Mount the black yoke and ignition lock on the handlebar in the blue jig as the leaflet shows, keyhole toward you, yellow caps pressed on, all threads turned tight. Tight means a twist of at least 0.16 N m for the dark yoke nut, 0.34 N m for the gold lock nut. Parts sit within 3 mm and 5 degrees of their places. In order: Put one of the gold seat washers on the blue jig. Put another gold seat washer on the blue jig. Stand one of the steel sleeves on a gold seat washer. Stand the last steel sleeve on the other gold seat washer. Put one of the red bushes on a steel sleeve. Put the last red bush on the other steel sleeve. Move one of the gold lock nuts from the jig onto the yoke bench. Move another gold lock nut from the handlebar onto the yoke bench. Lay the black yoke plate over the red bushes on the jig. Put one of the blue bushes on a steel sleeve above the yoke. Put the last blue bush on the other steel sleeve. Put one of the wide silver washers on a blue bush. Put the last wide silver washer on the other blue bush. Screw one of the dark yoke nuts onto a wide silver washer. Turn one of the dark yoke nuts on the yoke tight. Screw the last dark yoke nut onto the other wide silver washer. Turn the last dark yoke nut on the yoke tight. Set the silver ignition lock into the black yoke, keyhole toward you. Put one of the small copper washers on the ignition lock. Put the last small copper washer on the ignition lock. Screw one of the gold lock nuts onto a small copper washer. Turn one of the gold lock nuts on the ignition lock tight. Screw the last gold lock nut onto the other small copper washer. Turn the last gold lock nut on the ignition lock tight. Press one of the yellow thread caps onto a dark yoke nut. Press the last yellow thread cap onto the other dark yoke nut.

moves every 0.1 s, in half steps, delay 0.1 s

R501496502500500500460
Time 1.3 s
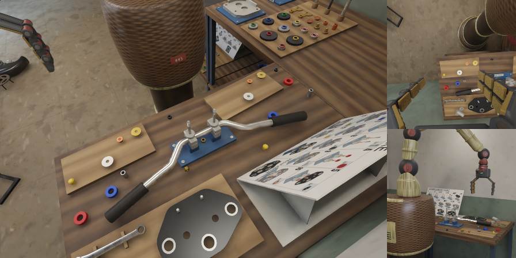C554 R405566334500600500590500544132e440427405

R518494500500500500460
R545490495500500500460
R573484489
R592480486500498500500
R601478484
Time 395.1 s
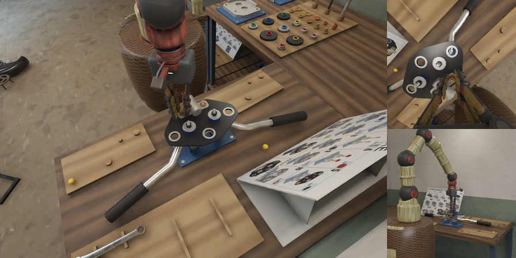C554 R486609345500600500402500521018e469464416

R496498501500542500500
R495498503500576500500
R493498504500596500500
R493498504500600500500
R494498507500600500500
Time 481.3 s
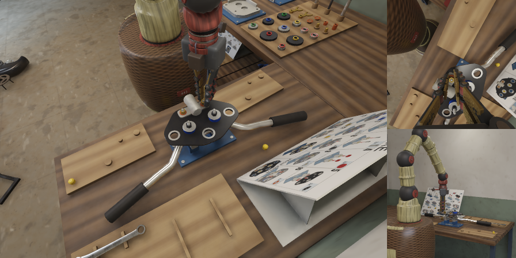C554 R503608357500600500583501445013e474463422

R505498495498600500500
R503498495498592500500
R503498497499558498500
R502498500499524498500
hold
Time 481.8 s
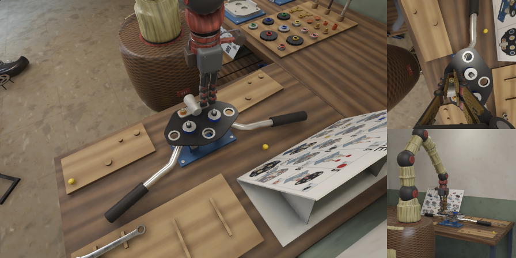C554 R504608356500600500528500404013e474463421

hold
R500498502500500500500
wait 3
R500498502500498500510
R500496500500498498505
R500496502499496498500
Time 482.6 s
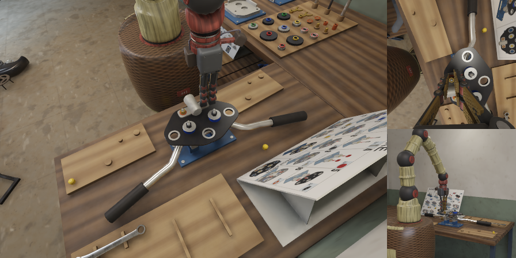C554 R504608356499600500527500404013e474463421

R500498502498488500500
R499498504500456500500
R494498507502422500500
R492496506500404498500
R490496508500402498500
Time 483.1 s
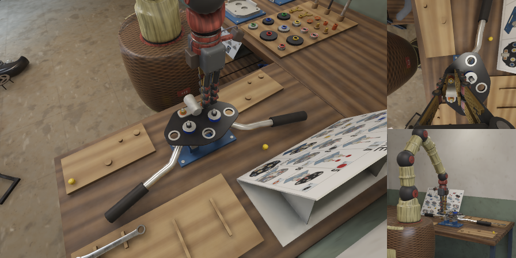C554 R504608356500600500554500416018e474463421

R490498506500402500500
R491498502500408500500
R494498501500440500500
hold
hold
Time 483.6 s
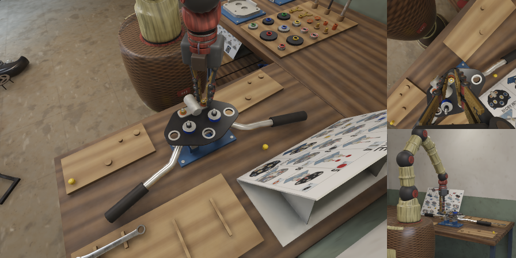C554 R503608357500600500598500478018e473463422

hold
R498496501500500500490
hold
R498498501500502500500
R498498501
R498498501500504500500
R500496500500512498500
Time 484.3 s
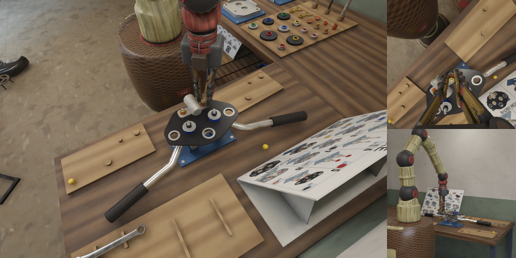C554 R502608357500600500598500478014e473463422

R502496500500542500500
R504496499500576500500
R505496497498594500500
R505496497498600500500
R505496495498600500500
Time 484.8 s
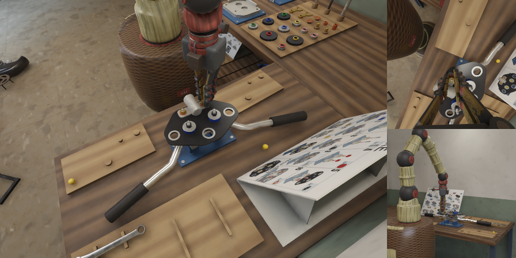C554 R503608357500600500578500438013e474463422

R503496495498592500500
R503496497498558500500
R500496500498524500500
R500496500
hold
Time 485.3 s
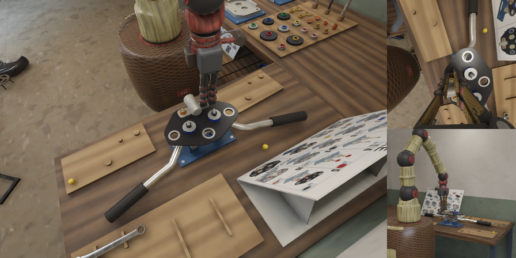C554 R504608356499600500528500404013e474463421

R500498502500500500500
hold
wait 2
R500496502500498498510
R500496500500498498505
R500496502500496498500
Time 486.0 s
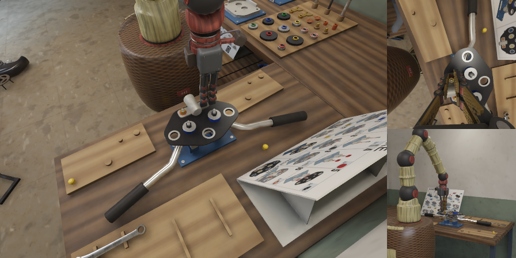C554 R504608356500600500528500404013e474463421

R500496502500486500500
R499496504500456500500
R496498507500424500500
R492498508500404498500
R490498508500400498500
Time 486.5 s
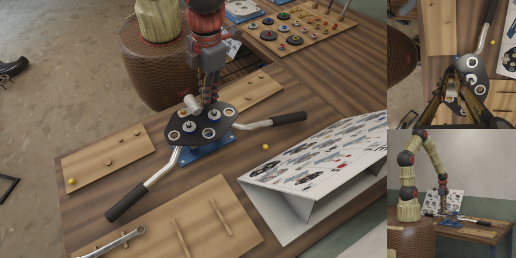C554 R504608356500600500561500421018e474463421

R488496505500402498500
R489498501500408500500
R494498501500440500500
hold
hold
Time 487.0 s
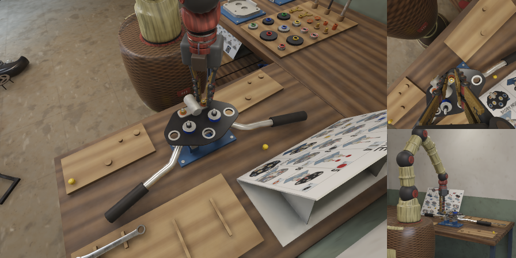C554 R502609357500600500598500479018e473463422

R498496501
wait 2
R498498501500500500490
hold
R498498501500502500500
R498496501
R500496502500504500500
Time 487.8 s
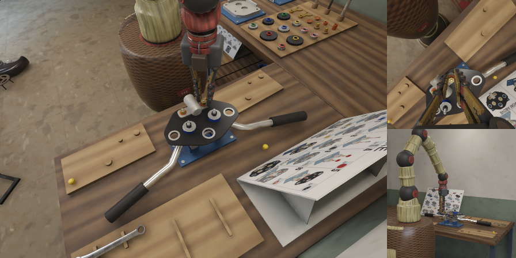C554 R502609357500600500598500479014e473463422

R500496502500510500500
R502496500500542500500
R504496499498576500500
R505496497498596500500
R505496497498598500500
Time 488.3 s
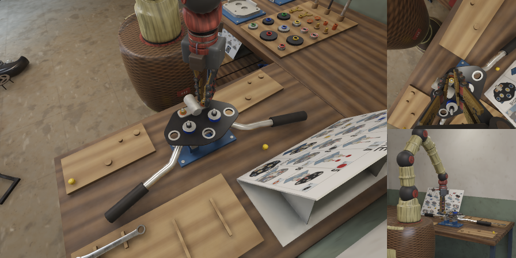C554 R503609357500600500588501452013e474463422

R505496495498598500500
R503496495498592500500
R503496497499560498500
R500496500499524498500
hold
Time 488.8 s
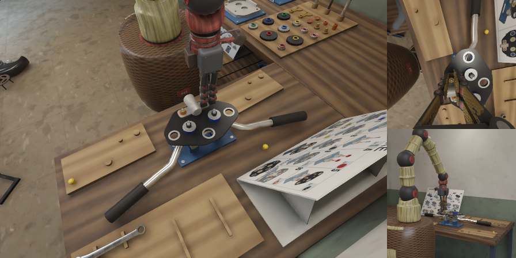C554 R504609356500600500530500405013e474463421

hold
R500496500500500500510
R500496500500500500505
R500496502500496500500
R500496502499486498500
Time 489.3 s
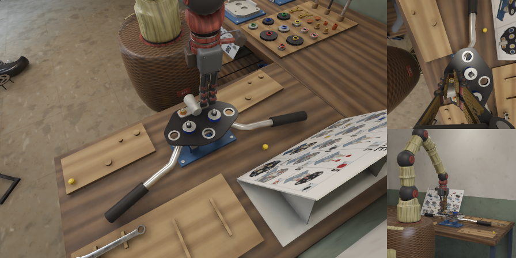C554 R504609356500600500528500404013e474463421

R499496504500456498500
R497496505500424500500
R494496507500404500500
R492496506500398498500
R490498506500400498500
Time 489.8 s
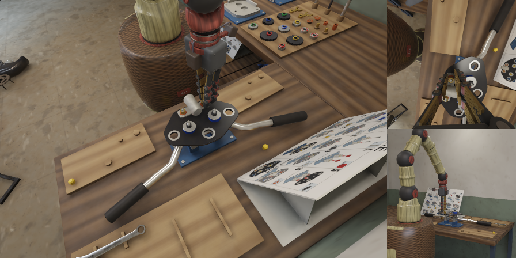C554 R504608356500600500574500433018e474463422

R491498504500408500500
R491498502500440500500
R496498501
hold
hold
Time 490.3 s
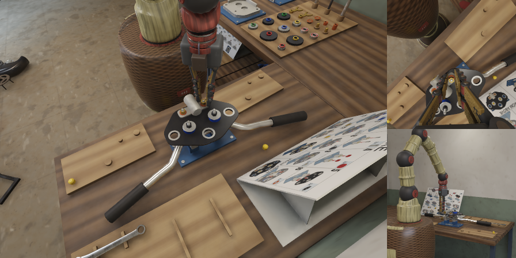C554 R502609357500600500598500480018e473463422

R498496501500500500490
R498496501500502500500
hold
hold
R498498501500502500500
R498498501500512500500
